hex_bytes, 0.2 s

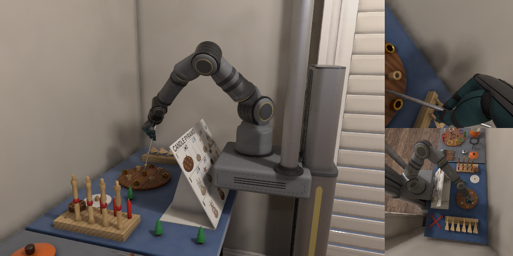R -179 366 1242, 24 90 37, -82 -2 57, 0, tips 13 33 105, 15 41 105, 5 37 56. Base. Camera 537, 0 25 97, 100 0 0

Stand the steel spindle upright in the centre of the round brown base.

8347F07C77EC759805FFF800800800800800800800800800800800800
